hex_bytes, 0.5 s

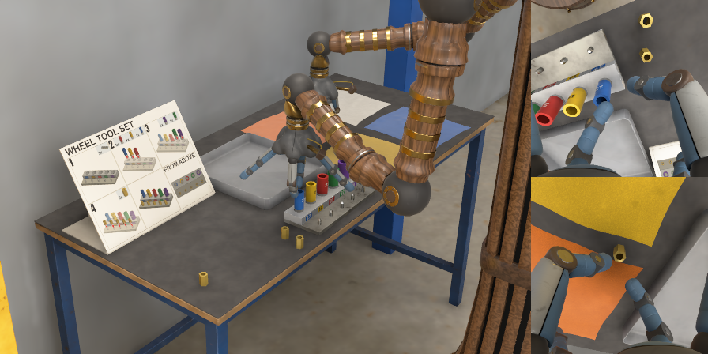R 168 1080 2363, 1 100 0, -88 0 -47, 32, tips 0 -27 178, 144 0 160, 0 25 178, -144 0 160. L 81 1036 1879, 0 100 0, -23 0 -97, 32, tips 0 26 178, 145 0 158, 0 -25 178, -146 0 158. Base. Camera 1166, 0 47 88, 100 0 0

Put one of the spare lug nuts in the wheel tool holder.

800802858800800800D3C80080080080F8007F08008008007F18007F07429F480B8058018C3D49800800800800800800800800800800800800800800800
